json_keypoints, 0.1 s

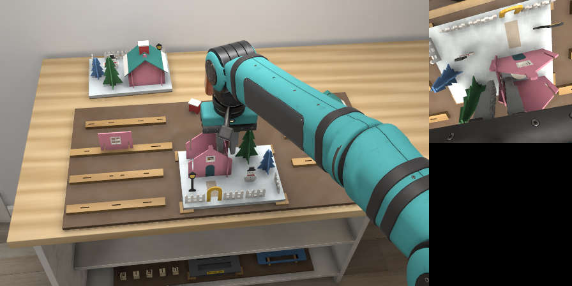R 585 376 80, 0 0 -100, -30 95 0, 16. Camera -108 299 841, 67 10 -73, 18 -98 3
{"arm": {"points": [584.6, 375.9, 200.1, 590.3, 358.8, 80.1, 579.5, 393.3, 80.1]}}

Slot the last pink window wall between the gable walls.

{"arm": {"points": [585.0, 382.5, 245.7, 590.5, 365.3, 125.7, 579.9, 399.8, 125.7]}}
